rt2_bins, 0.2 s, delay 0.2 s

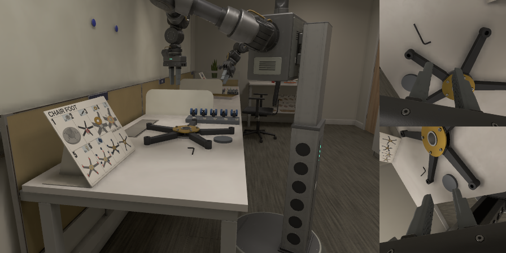R 451 -268 308, 0 71 -71, 0 -71 -71, 29. L 450 279 331, 0 0 -100, 99 -16 0, 30. Base. Camera -296 1340 429, 51 -82 -24, -85 -53 0

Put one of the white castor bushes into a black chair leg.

0 132 114 92 98 128 128 166 128 128 128 128 128 128 186 128 128 128
